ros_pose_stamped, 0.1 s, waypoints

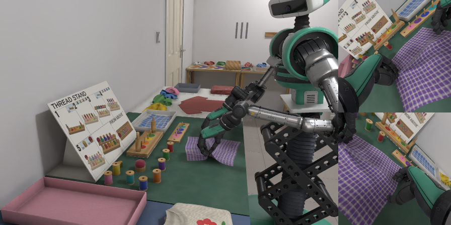R 382 124 26, 0 4 -100, 99 14 0, 52, tips 15 13 125, 21 80 125, 4 81 126, -12 81 122, -27 83 109. L 386 329 34, 1 -4 -100, -99 15 -2, 0, tips 16 -45 122, 20 -59 125, 4 -58 124, -12 -55 122, -28 -57 109. Base. Camera 331 1307 496, 21 -93 -30, -97 -22 1
right_pose: {position: {x: 0.3819, y: 0.1240, z: 0.0261}, orientation: {x: -0.654, y: -0.756, z: -0.015, w: 0.014}}
right_gripper: {position: 0.0523}
right_thumb: {thumb_x: 0.0146, thumb_y: 0.0129, thumb_z: 0.1247}
right_index: {index_x: 0.0210, index_y: 0.0800, index_z: 0.1255}
right_middle: {middle_x: 0.0040, middle_y: 0.0806, middle_z: 0.1257}
right_ring: {ring_x: -0.0125, ring_y: 0.0811, ring_z: 0.1219}
right_little: {little_x: -0.0274, little_y: 0.0830, little_z: 0.1095}
left_pose: {position: {x: 0.3864, y: 0.3293, z: 0.0344}, orientation: {x: 0.653, y: -0.757, z: 0.020, w: 0.010}}
left_gripper: {position: 0.0000}
left_thumb: {thumb_x: 0.0160, thumb_y: -0.0448, thumb_z: 0.1217}
left_index: {index_x: 0.0204, index_y: -0.0587, index_z: 0.1251}
left_middle: {middle_x: 0.0043, middle_y: -0.0579, middle_z: 0.1244}
left_ring: {ring_x: -0.0121, ring_y: -0.0550, ring_z: 0.1218}
left_little: {little_x: -0.0280, little_y: -0.0569, little_z: 0.1095}
base: {forward: 0.0000, left: 0.0000, turn_left: 0.000}

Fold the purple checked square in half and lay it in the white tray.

right_pose: {position: {x: 0.3819, y: 0.1240, z: 0.0260}, orientation: {x: -0.655, y: -0.756, z: -0.015, w: 0.012}}
right_gripper: {position: 0.0526}
right_thumb: {thumb_x: 0.0148, thumb_y: 0.0127, thumb_z: 0.1247}
right_index: {index_x: 0.0210, index_y: 0.0802, index_z: 0.1255}
right_middle: {middle_x: 0.0040, middle_y: 0.0807, middle_z: 0.1256}
right_ring: {ring_x: -0.0125, ring_y: 0.0813, ring_z: 0.1219}
right_little: {little_x: -0.0273, little_y: 0.0832, little_z: 0.1094}
left_pose: {position: {x: 0.3870, y: 0.3285, z: 0.0401}, orientation: {x: 0.653, y: -0.757, z: 0.019, w: 0.010}}
left_thumb: {thumb_x: 0.0170, thumb_y: -0.0528, thumb_z: 0.1186}
left_index: {index_x: 0.0201, index_y: -0.0512, index_z: 0.1226}
left_middle: {middle_x: 0.0038, middle_y: -0.0571, middle_z: 0.1238}
left_ring: {ring_x: -0.0121, ring_y: -0.0549, ring_z: 0.1218}
left_little: {little_x: -0.0279, little_y: -0.0568, little_z: 0.1095}
base: {forward: -0.0002, left: -0.0008, turn_left: 0.000}
